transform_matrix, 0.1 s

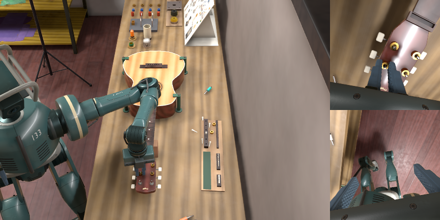R 324 -140 1132, 0 0 -100, 0 -100 0, 110. L 339 362 906, 0 0 -100, 34 94 0, 13. Base. Camera 1218 15 2132, -64 34 -69, 48 88 -2
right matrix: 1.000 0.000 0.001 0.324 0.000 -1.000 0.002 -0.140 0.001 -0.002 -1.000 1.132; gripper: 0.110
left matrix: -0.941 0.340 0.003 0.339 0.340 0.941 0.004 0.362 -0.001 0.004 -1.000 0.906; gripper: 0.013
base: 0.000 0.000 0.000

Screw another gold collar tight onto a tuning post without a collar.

right matrix: 1.000 0.000 0.000 0.324 0.000 -1.000 0.002 -0.140 0.000 -0.002 -1.000 1.132
left matrix: -0.998 0.069 0.001 0.339 0.069 0.998 0.004 0.362 -0.001 0.004 -1.000 0.905; gripper: 0.023
